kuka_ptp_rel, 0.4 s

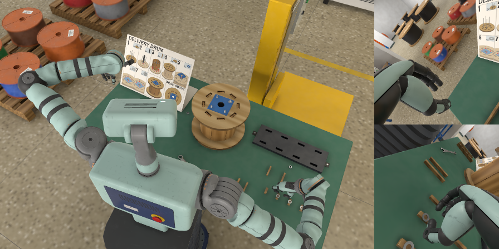R joints -14 63 4 90 -106 93 59, 269 -466 35, -1 0 -100, 18 98 0, 10, tips 14 23 91, 14 56 92, 5 36 63. L joints 100 93 -86 125 122 -128 161, 398 375 348, 0 0 -100, -41 -91 0, 27, tips 13 -20 104, 18 -59 105, 3 -59 105. Torso joints 346. Base. Camera -332 -259 1289, 54 21 -82, 34 -94 -1

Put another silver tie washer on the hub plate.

R: PTP_REL {A1 0.17, A2 -0.02, A3 -0.11, A4 0.10, A5 -0.09, A6 -0.03, A7 0.25}
R: GRIP(10.6)
L: GRIP(26.6)
